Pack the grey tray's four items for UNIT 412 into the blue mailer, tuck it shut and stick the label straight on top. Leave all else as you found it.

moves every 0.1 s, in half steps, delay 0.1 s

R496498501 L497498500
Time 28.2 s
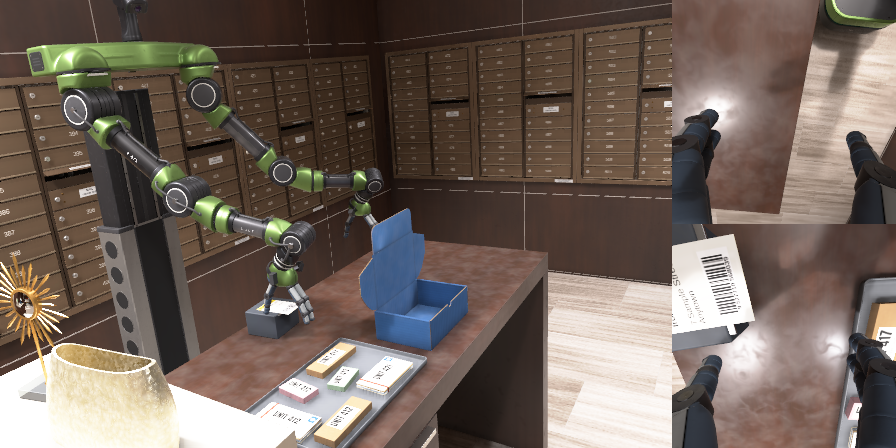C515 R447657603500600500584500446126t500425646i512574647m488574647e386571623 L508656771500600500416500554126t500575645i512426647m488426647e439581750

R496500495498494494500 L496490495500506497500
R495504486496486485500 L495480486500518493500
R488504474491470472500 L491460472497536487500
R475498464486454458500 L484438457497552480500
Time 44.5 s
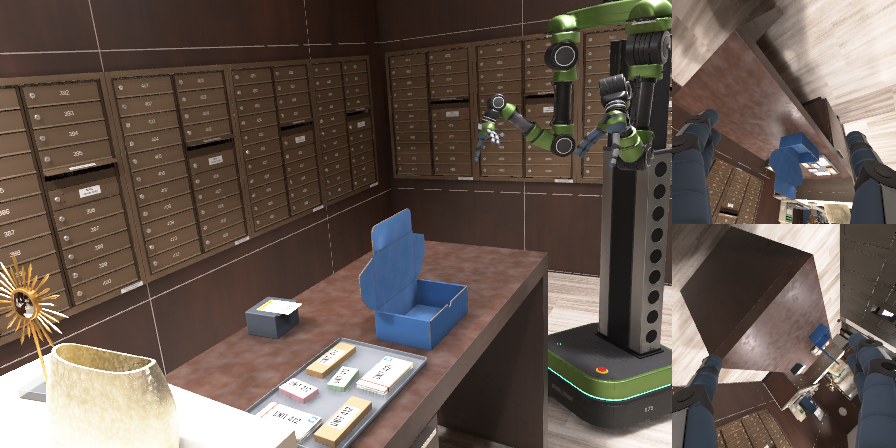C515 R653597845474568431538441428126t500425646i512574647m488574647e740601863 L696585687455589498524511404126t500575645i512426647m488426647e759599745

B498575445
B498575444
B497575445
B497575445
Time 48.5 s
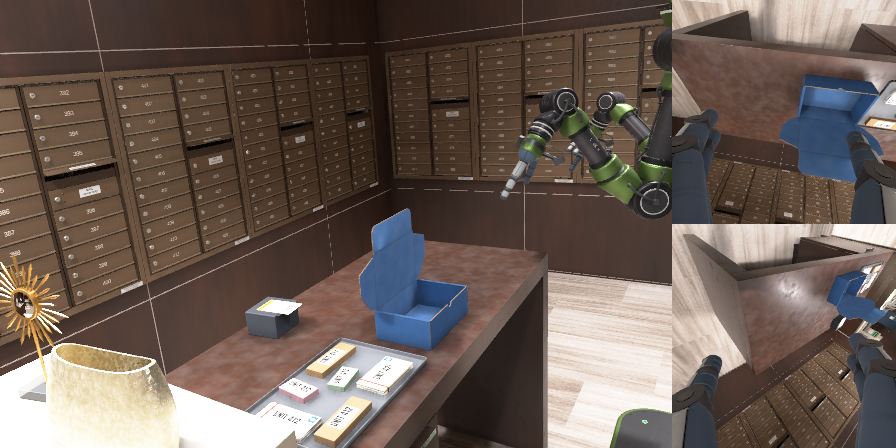C515 R704597750430568476469441425126t500425646i512574647m488574647e773601692 L609585616470589534441510420126t500575645i512426647m488426647e693599604

B498546500
B498550500
B498554500
B498558500
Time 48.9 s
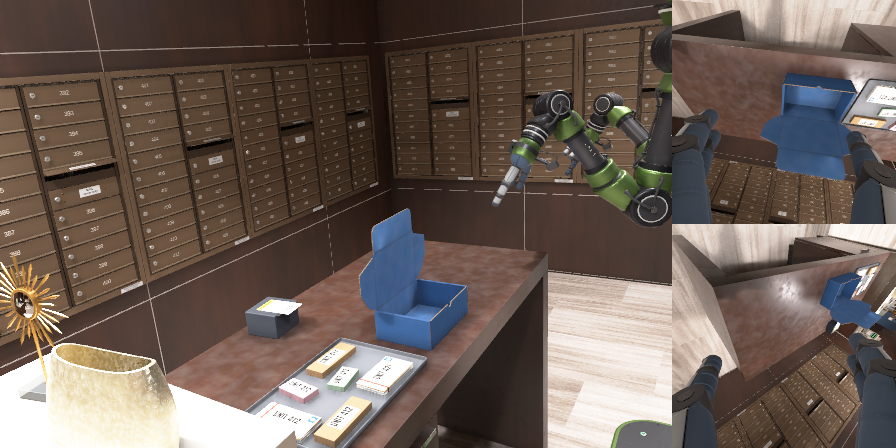C515 R692597731430568476469441425126t500425646i512574647m488574647e760601671 L597585597470589534440510420126t500575645i512426647m488426647e680599583

B498562501
B497565501
B497567500
B497569500
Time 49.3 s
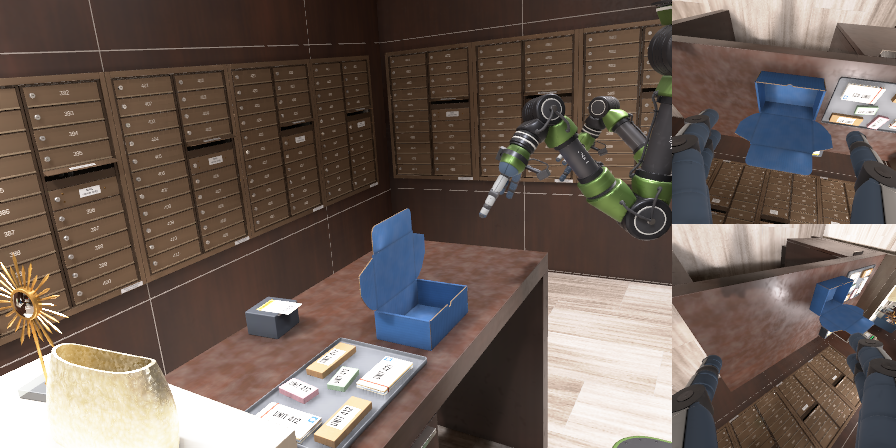C515 R680597711430568476469441425126t500425646i512574647m488574647e750601654 L585585577470589534441510420126t500575645i512426647m488426647e669599566

B497571500
B497572500
B498572500
B498572500
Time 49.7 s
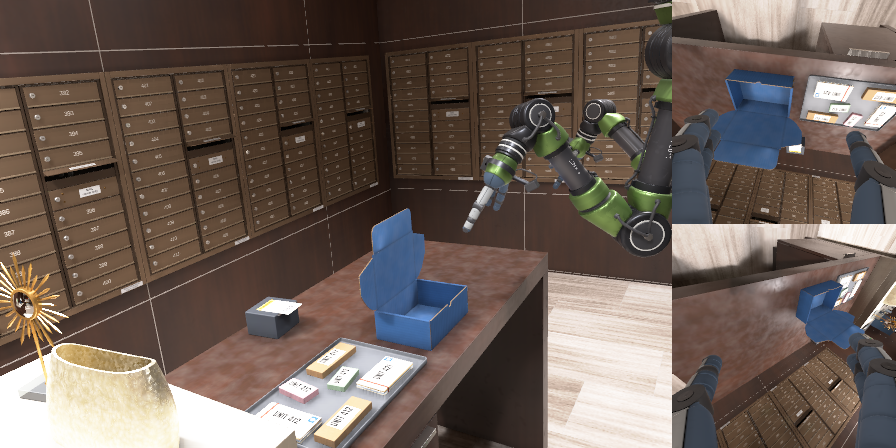C515 R662597682430568476469441425126t500425646i512574647m488574647e730601623 L567585548470589534441511420126t500575645i512426647m488426647e650599535

B497572500
B497572500
B497571500
B497569500
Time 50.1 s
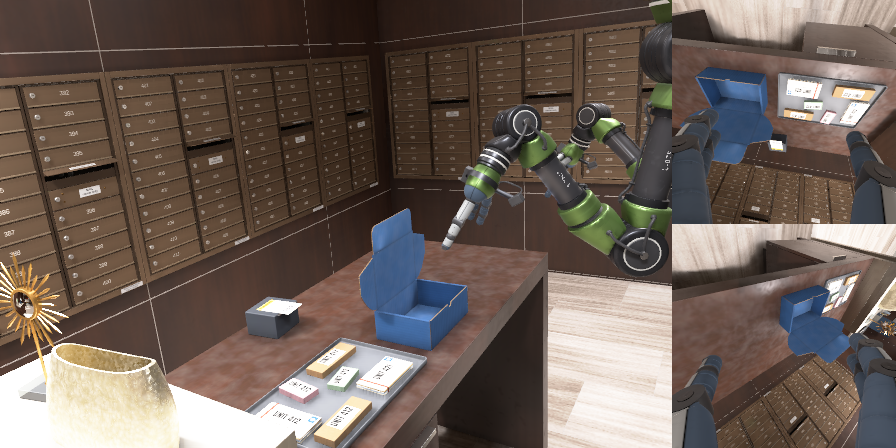C515 R646597657430568476469441425126t500425646i512574647m488574647e714601597 L551585523470589534441511420126t500575645i512426647m488426647e634599509

B497567501
B497565501
B498562500
B498559500
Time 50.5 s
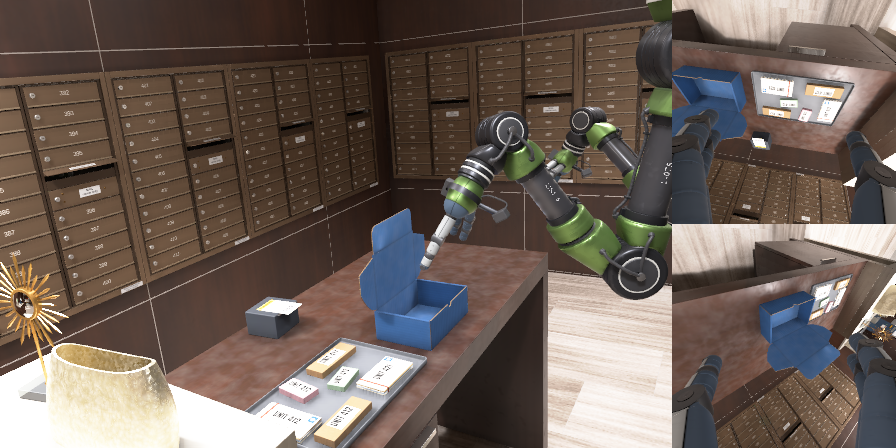C515 R633597636430568476469442425126t500425646i512574647m488574647e703601580 L538585502470589534441511420126t500575645i512426647m488426647e623599491

B498555500
B498551500
B498546500
B498542500
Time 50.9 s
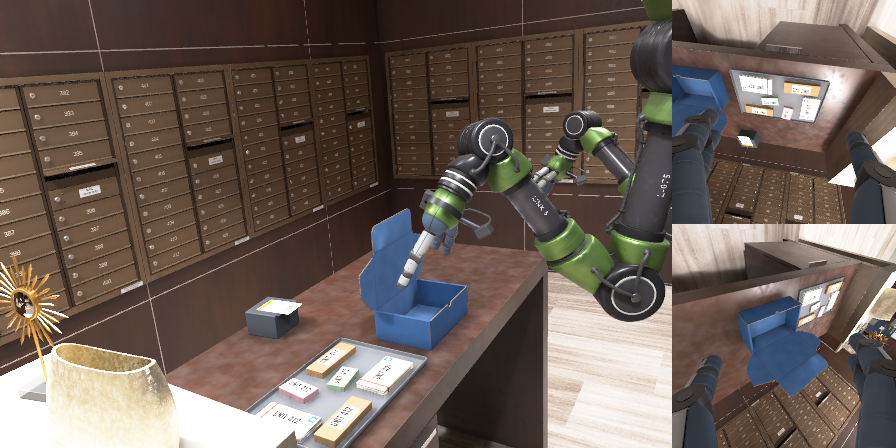C515 R621597617430568476469442425126t500425646i512574647m488574647e691601560 L526585483470589534441511420126t500575645i512426647m488426647e611599472

B498537500
B499532500
B499527500
B500522500
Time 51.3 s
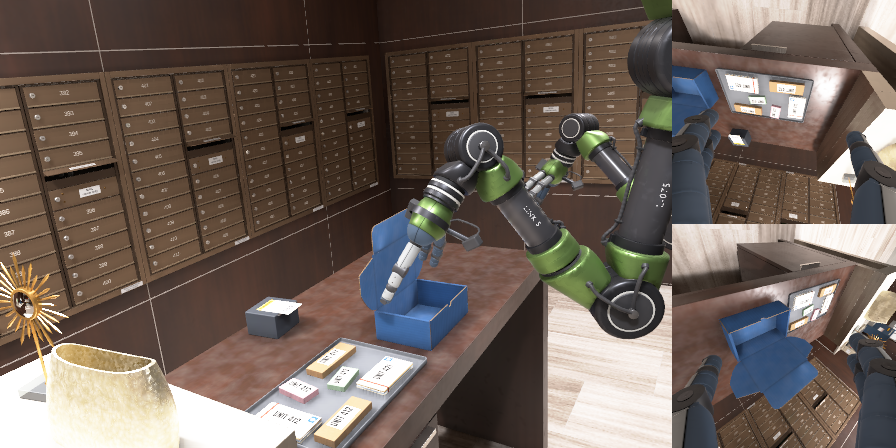C515 R613597604430568476469442425126t500425646i512574647m488574647e683601546 L518585470470589534441511420126t500575645i512426647m488426647e602599458

B500516500
B500510500
hold
hold
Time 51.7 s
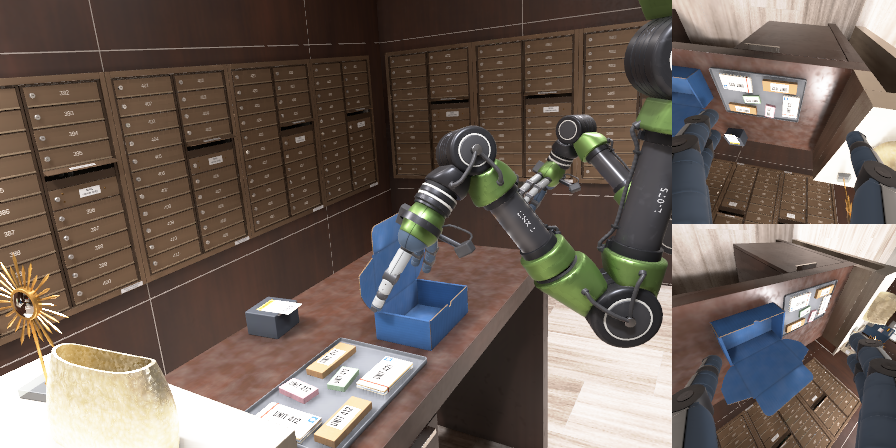C515 R610597599430568476469442425126t500425646i512574647m488574647e679601540 L515585465470589534441511420126t500575645i512426647m488426647e598599452

hold
hold
hold
hold
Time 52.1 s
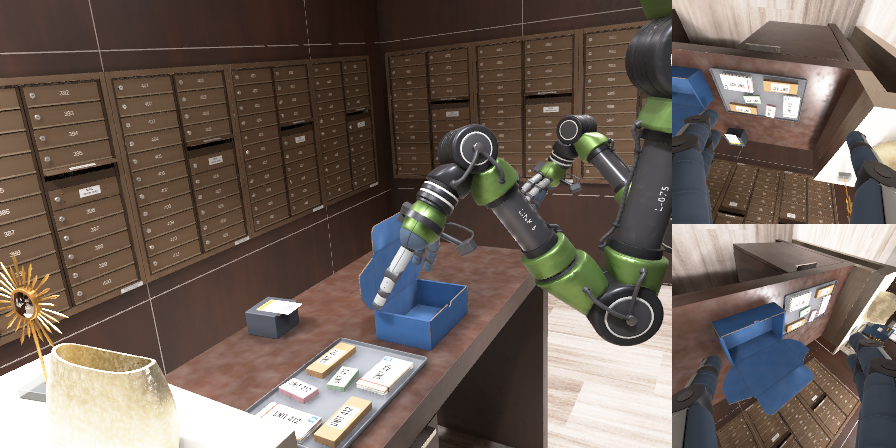C515 R611597600430568476469441425126t500425646i512574647m488574647e679601540 L516585466470589534441510420126t500575645i512426647m488426647e598599452

hold
B506502495
B518507484
B532512472
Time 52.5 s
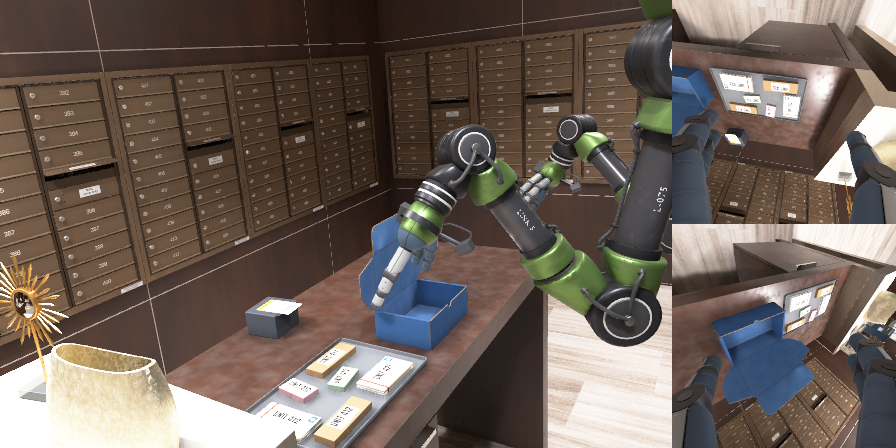C515 R611597600430568477468441425126t500425646i512574647m488574647e678601540 L515585467470589534440511421126t500575645i512426647m488426647e598599452

B543516463
B550518458
B552519456
B549518458
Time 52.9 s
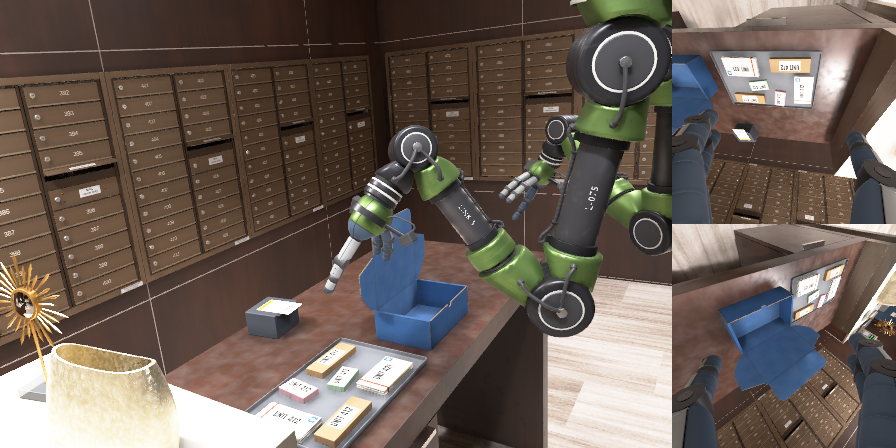C515 R604597611428568485460441429126t500425646i512574647m488574647e667601543 L494585488474589537432511428126t500575645i512426647m488426647e578599463

B541515464
B530511473
B517506484
hold
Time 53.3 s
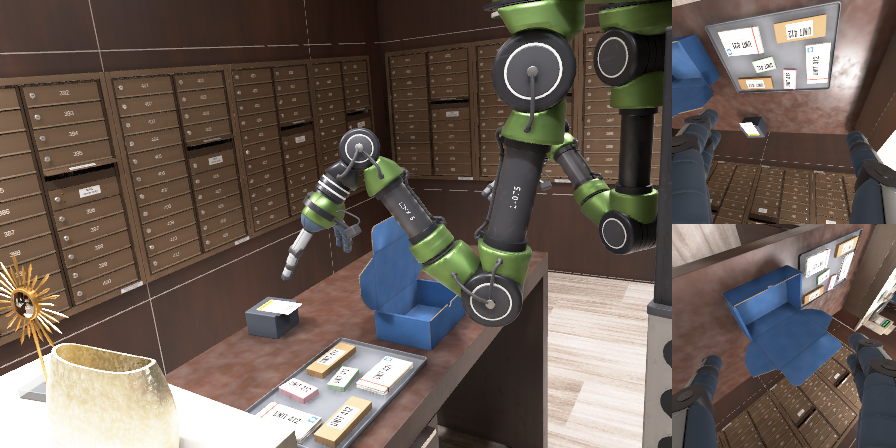C515 R599597620427568491453442434126t500425646i512574647m488574647e655601547 L478586509478589539425511435126t500575645i512426647m488426647e558599477

hold
hold
hold
hold
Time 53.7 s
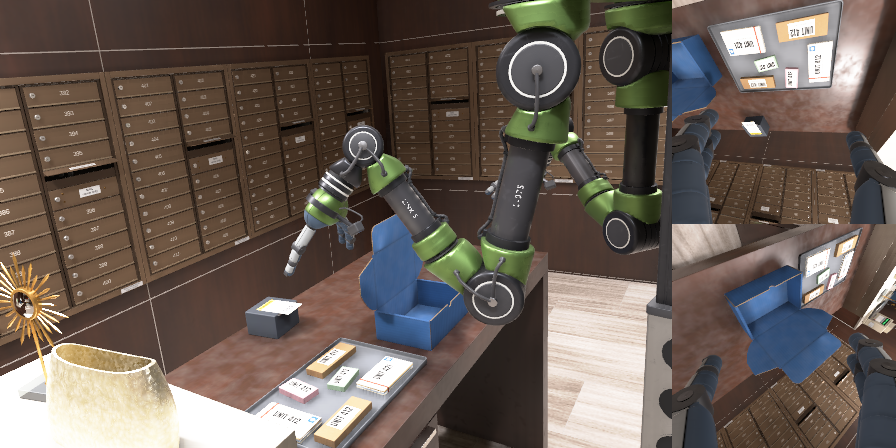C515 R601597619427567492454441434126t500425646i512574647m488574647e654601547 L480585509478589540425510435126t500575645i512426647m488426647e557599479

hold
hold
hold
hold
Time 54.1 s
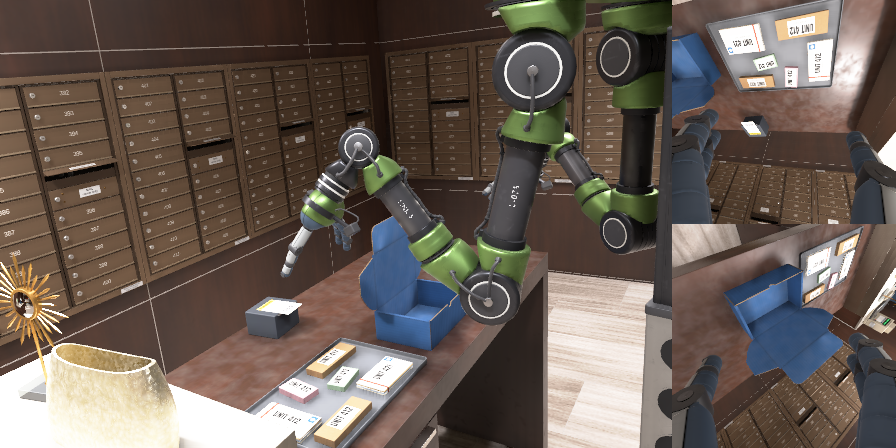C515 R600597621427568492453441434126t500425646i512574647m488574647e654601547 L478585510478589540425511435126t500575645i512426647m488426647e557599479

hold
hold
hold
R515496506502498499500 L493516500499498498500t500496500i500504500m500504500
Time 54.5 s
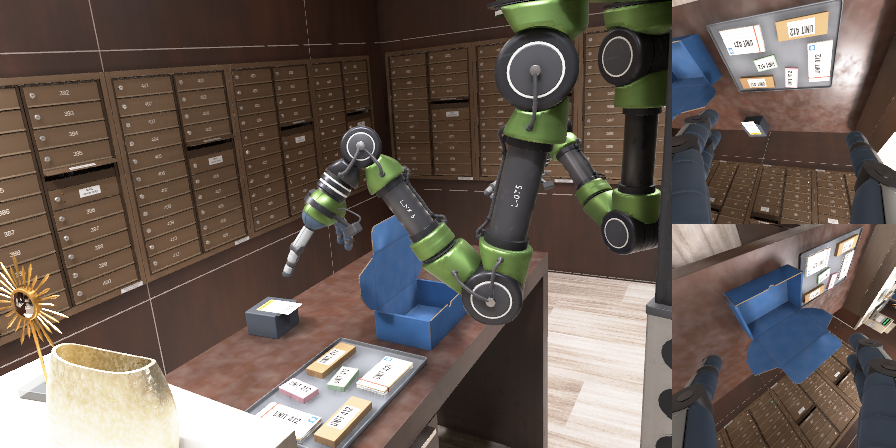C515 R600597620427568492453441434126t500425646i512574647m488574647e654601547 L479585510478589540425511435126t500575645i512426647m488426647e557599479

R534490514506496498500 L486534501495496496500t500488500i500512500m500512500
R565482526512494496500 L477564503491494492500t500488500i500512500m500512500
R587476534515492493500 L470586503487492490500t500489500i500511500m500511500
R606474543518490491500 L461604502485490487500t500489500i500511500m500511500
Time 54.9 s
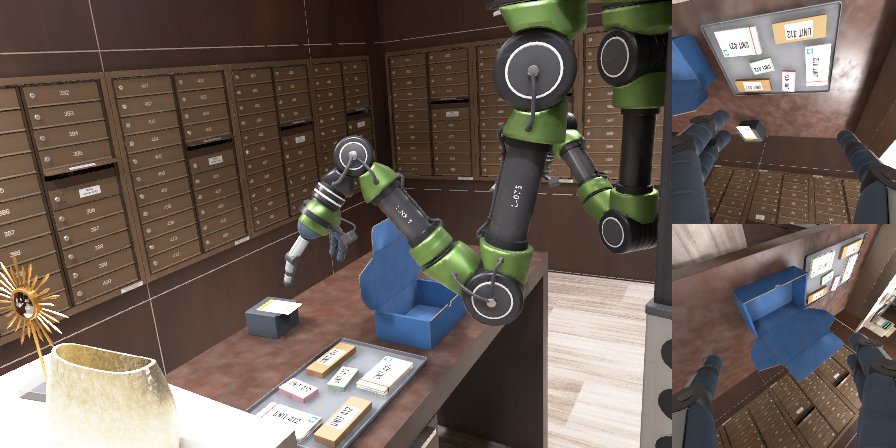C515 R607595623428569493454445430126t500425646i512574647m488574647e654601549 L476592510480591536427511433109t500564646i512438647m488438647e558599479

R612472545520488490500 L457612503483490488500t500489500i500511500m500511500
R616470547520488490500 L455616504483490488500t500496500i500502500m500502500
R617470544520488490500 L456618506481490489500t500485500i500511500m500511500
R617470544520488490500 L456620506481488489500t500498500i500501500m500501500
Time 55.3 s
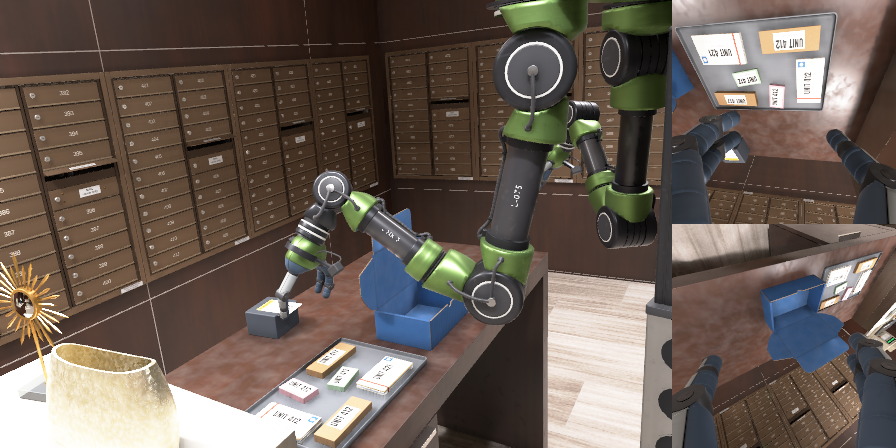C515 R626591631432573496457456422126t500425646i512574647m488574647e654600555 L468612511486595526432510428090t500554646i512447647m488447647e558599479

R617470544521488489500 L457620503481488489500t500486500i500511500m500511500
R618470543521490489500 L458620502481488489500t500504500i500499500m500499500
R618470543521490489500 L458618502481490489500t500504499
R617470541521490489500 L460620500483490491500
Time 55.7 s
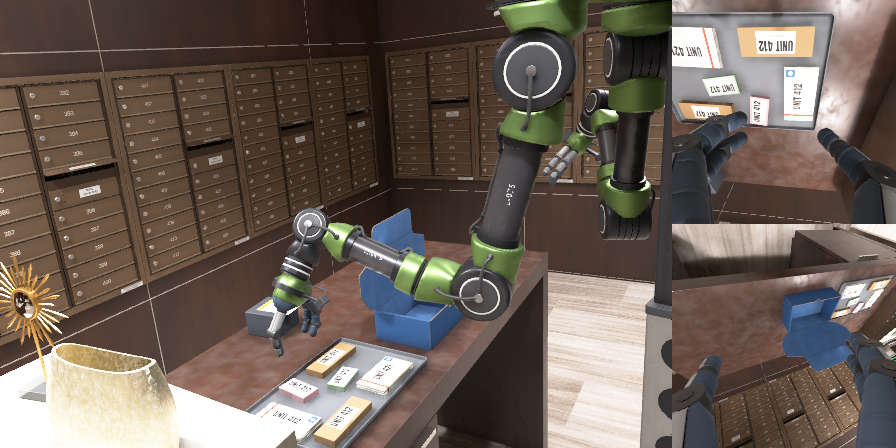C515 R648585640438578502460470413126t500425646i512574647m488574647e659599567 L460635511492599513438505422078t500548646i512452647m488452647e552598482

R616468540521488489500 L460618500484490489500
R615470538521488489500 L463612498486490491500t500501500
R610472535520488490500 L469602499486492491500
R590476529517492492500 L478578497488494494500
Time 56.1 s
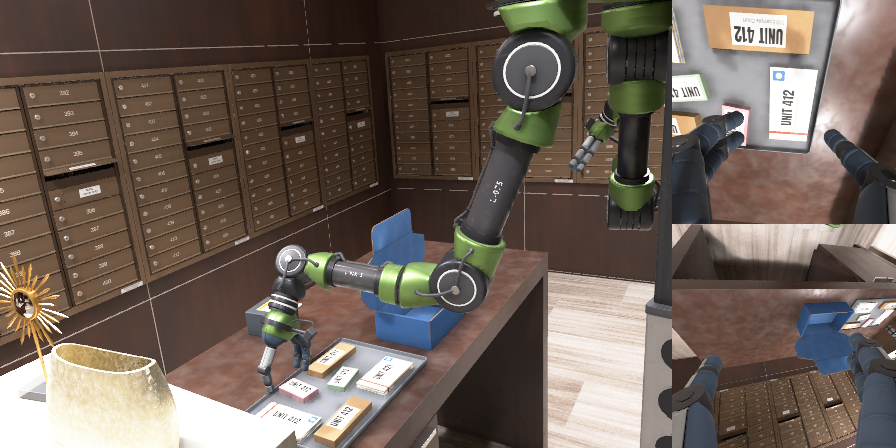C515 R666581647442581506465482408126t500425646i512574647m488574647e666596573 L454653512498600504442502418083t500551645i512451647m488451647e545595486

R566482520512494493500 L486550498492496496500
R537488509 L493524498
hold
L500502497
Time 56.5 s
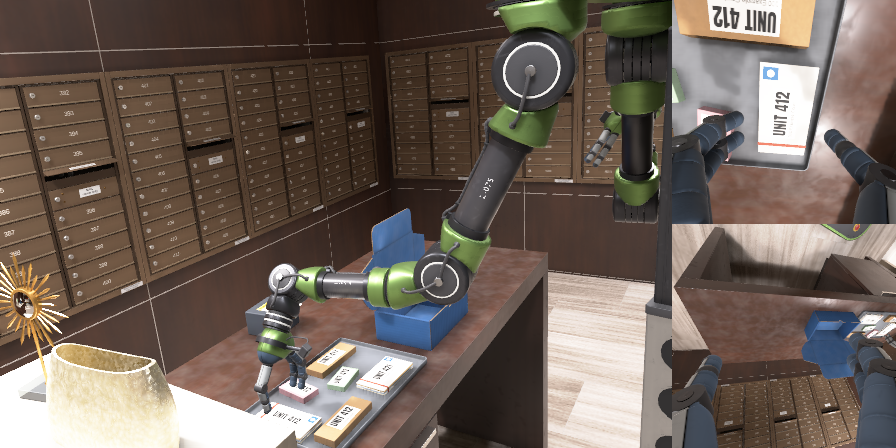C515 R677578650444582510467489406126t500425646i512574647m488574647e672594578 L452662511500600500444500417083t500551645i512451647m488451647e538592489

hold
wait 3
L499500498
hold
R499498496
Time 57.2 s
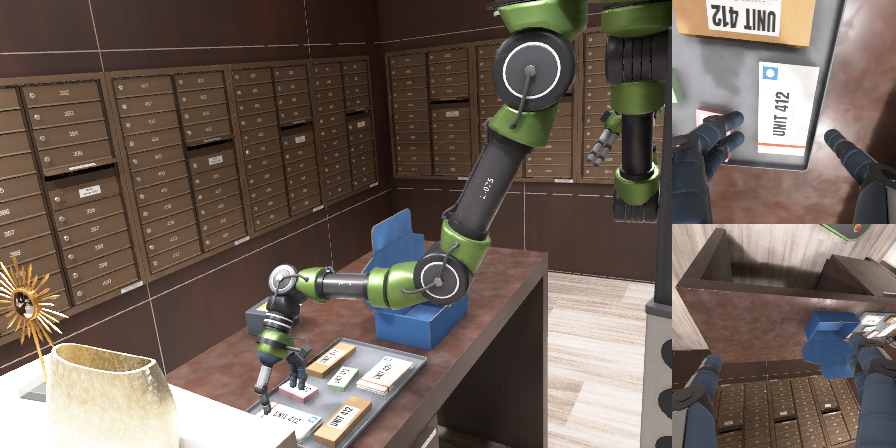C515 R677578650444583510467489406126t500425646i512574647m488574647e672594578 L452662511500600500444500417083t500551645i512451647m488451647e538592489

hold
L500498497
hold
L500500497
L501516502
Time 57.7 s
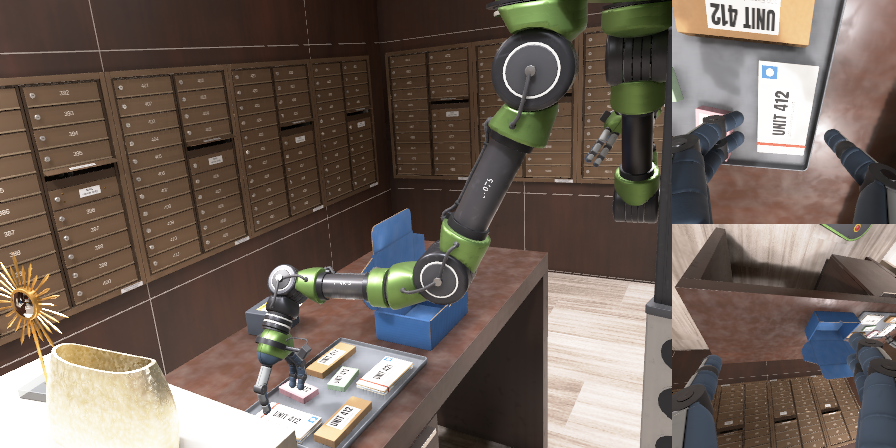C515 R676578650444583510467489406126t500425646i512574647m488574647e672594578 L451662511500600500444500417083t500551645i512451647m488451647e538592489

L502534506
L503548508
L503554508
L504546505
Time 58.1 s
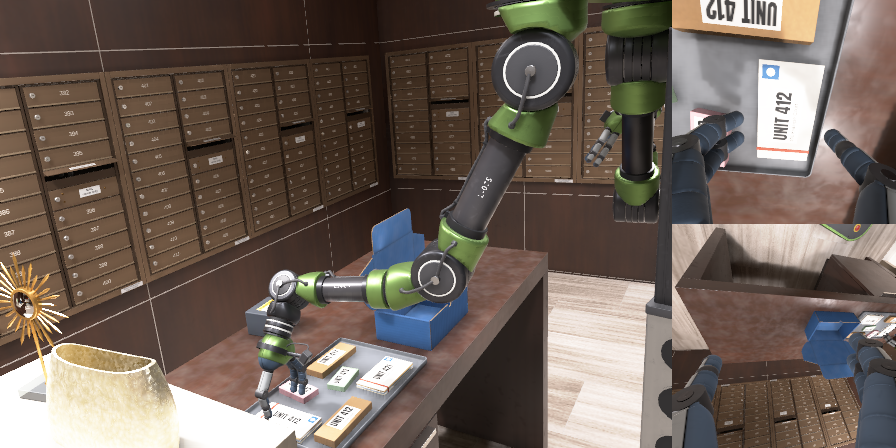C515 R676578650444583510467489406126t500425646i512574647m488574647e672594578 L451667513500600500444500417083t500551645i512451647m488451647e536591490

L502536503
L502520503
L504510505
L508502507
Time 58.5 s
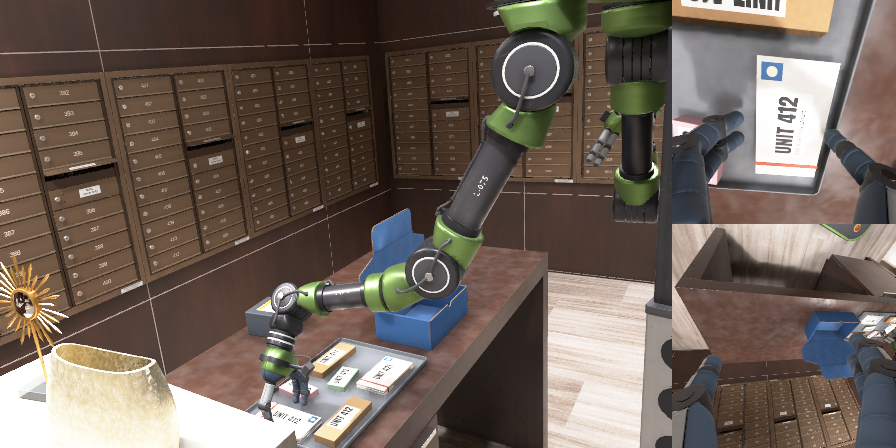C515 R676578650444583510467489406126t500425646i512574647m488574647e672594578 L452674513500600500444500417083t500551645i512451647m488451647e535590492

L509498508
L506494505
L503490500
L498484494
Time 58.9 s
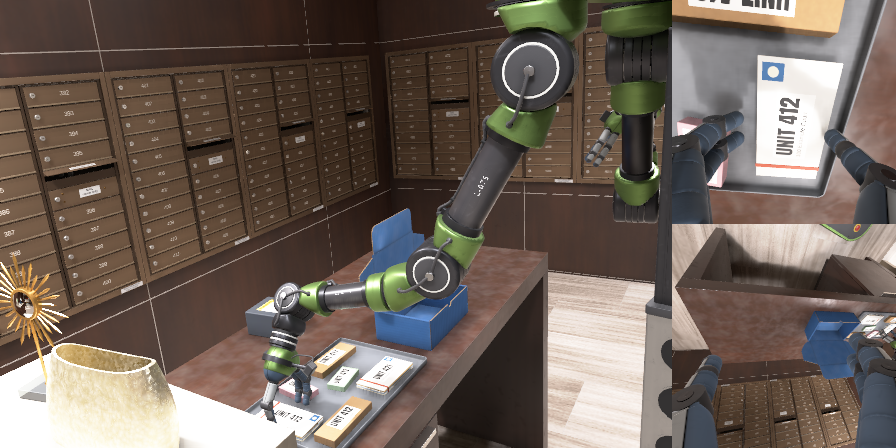C515 R676578650444583510467489406126t500425646i512574647m488574647e672594578 L453673515500600500444500417083t500551645i512451647m488451647e536590492

L496482491
L496486491
hold
hold
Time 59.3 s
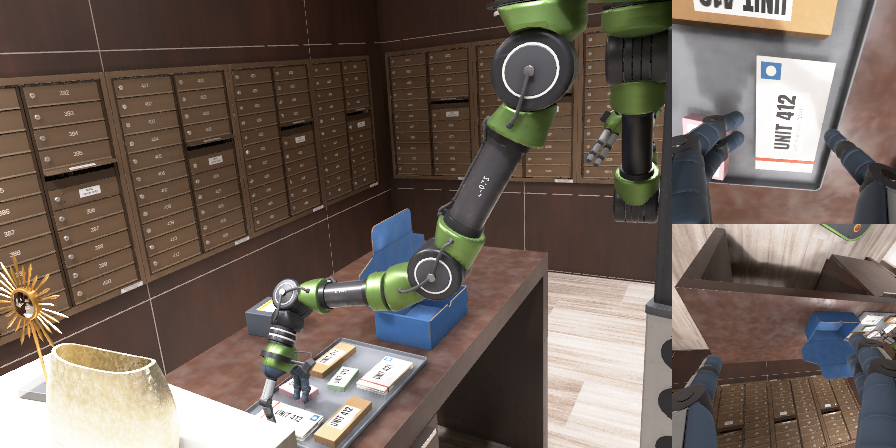C515 R676578650444583510467489406126t500425646i512574647m488574647e672594578 L452671514500600500444500417083t500551645i512451647m488451647e536591491

L500498497
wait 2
L500504497
L499508496
L499518496
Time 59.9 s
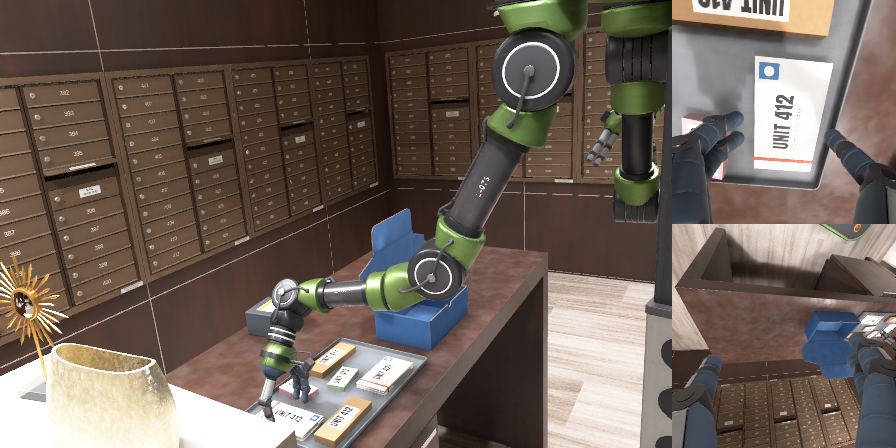C515 R676578650444583510467489406126t500425646i512574647m488574647e672594578 L452671514500600500444500417083t500551645i512451647m488451647e536591491

L499524496
L500524497
L500520497
hold
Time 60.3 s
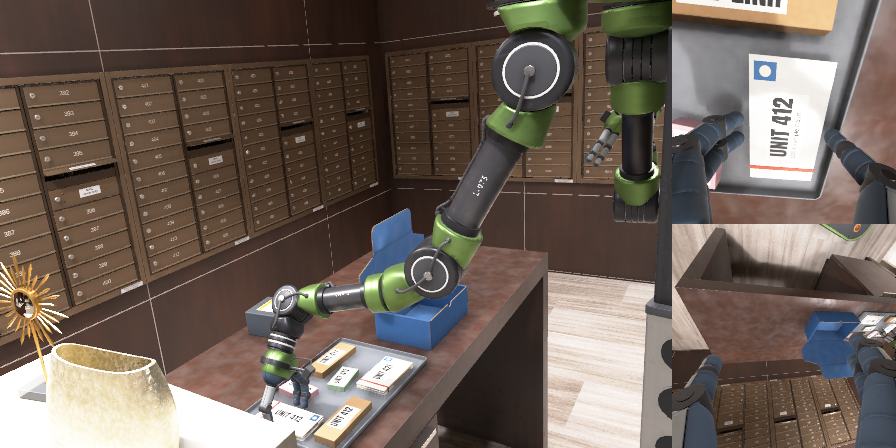C515 R676578650444583510467489406126t500425646i512574647m488574647e672594578 L452675513500600500444500417082t500550646i512451647m488451647e534590492

L500506497
hold
Lt500502500
L500500497
Lt500497500i500503500m500503500
L500498497t500495500i500504500m500504500
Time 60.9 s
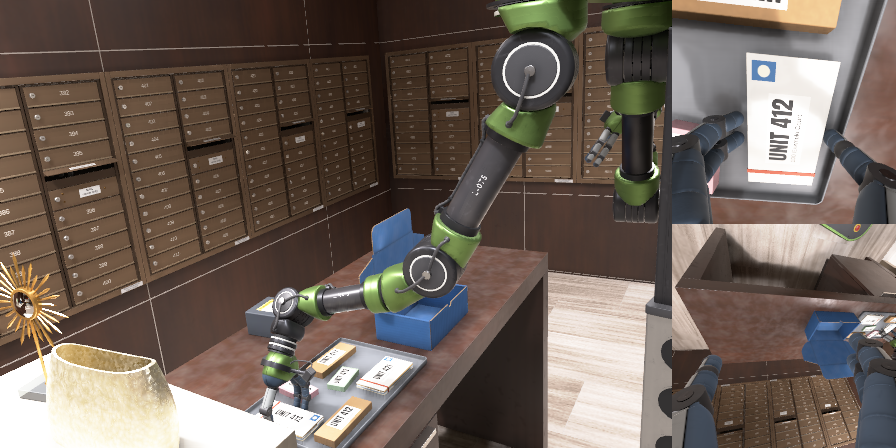C515 R677578650444583510467489406126t500425646i512574647m488574647e672594578 L452676513500600500444500417081t500550646i512451647m488451647e534590492

hold
Lt500495500i500504500m500504500
Lt500499500i500500499m500500499
Lt500494500i500504500m500504500
L502496499t500489499i500508500m500508500
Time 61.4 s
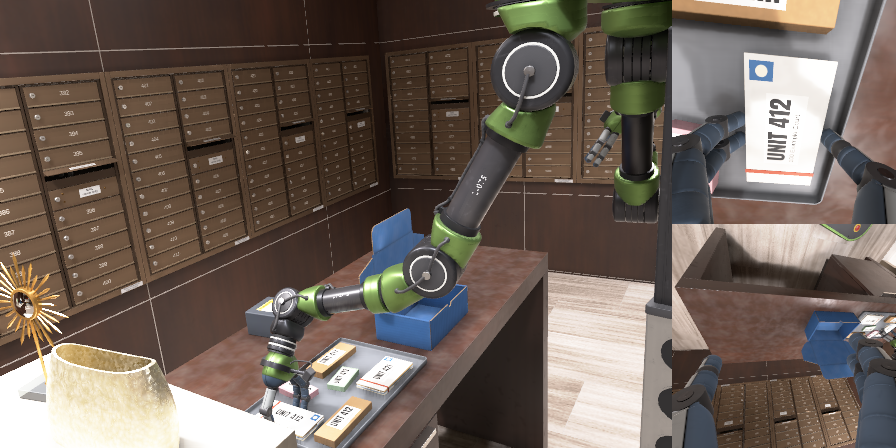C515 R676578650444583510467489406126t500425646i512574647m488574647e672594578 L452676513500600500444500417076t500546646i512453647m488453647e534590492

L502488499t500486499i500511500m500511500
L502476499
L504460502t500486498i500512499m500512499
L512448509500504500500
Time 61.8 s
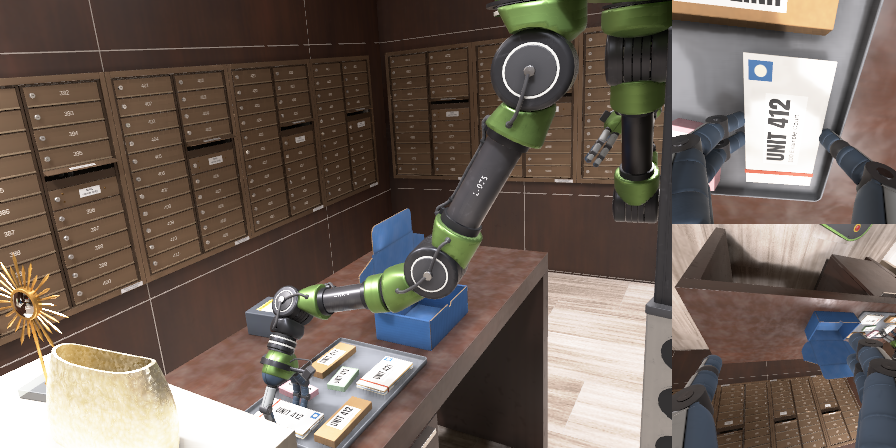C515 R676578650444583510467489406126t500425646i512574647m488574647e672594578 L452674513500600500444500417073t500544645i512454647m488454647e535590491

L532446529500514500500
L555454549500524500500t500486499
R502500499 L579464568500534500500
L594470577499540498500
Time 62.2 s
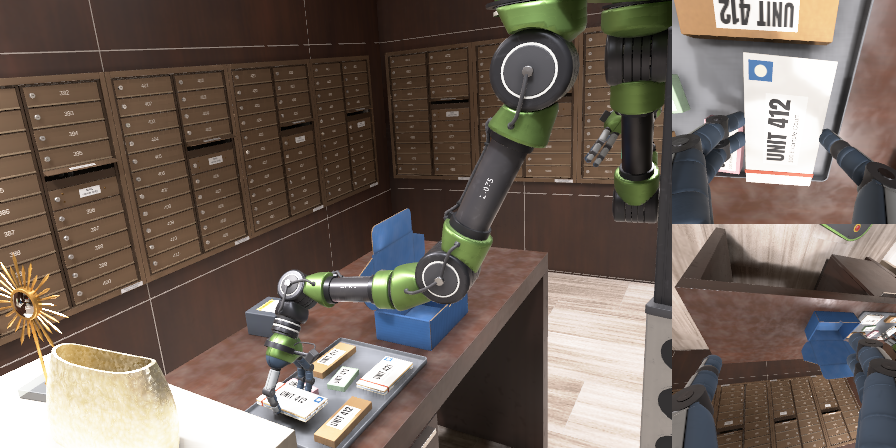C515 R676578650445583510467489406126t500425646i512574647m488574647e672594578 L456666518500600500439500421073t500544645i512454647m488454647e541593490

L602474583500544500500
L603474585502544499500
L603476585502544499500
L602474583502544499500
